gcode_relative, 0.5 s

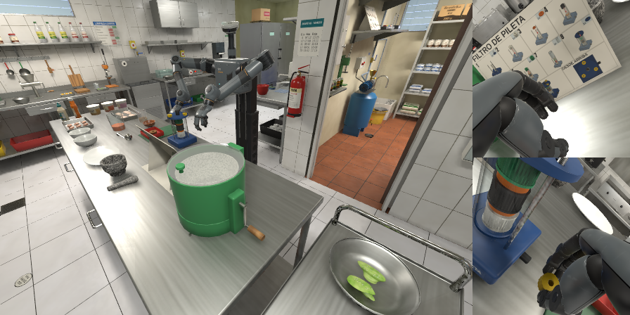R 524 -156 104, -1 1 -100, 99 13 -1, 21, tips 17 27 123, 25 65 125, 6 65 124, -14 43 56. L 575 252 195, 0 -1 -100, -98 -17 0, 40, tips 17 -19 123, 26 -75 125, 6 -75 124, -13 -40 66. Base. Camera 1234 1224 656, -60 -61 -51, -70 71 -3

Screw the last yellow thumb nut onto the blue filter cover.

T1 G91 G1 X1.6 Y0.2 Z129.7 A0.0 B-0.1 C5.0 S6.2
T2 G91 G1 X0.0 Y0.0 Z0.0 A0.0 B0.0 C0.0 S40.6
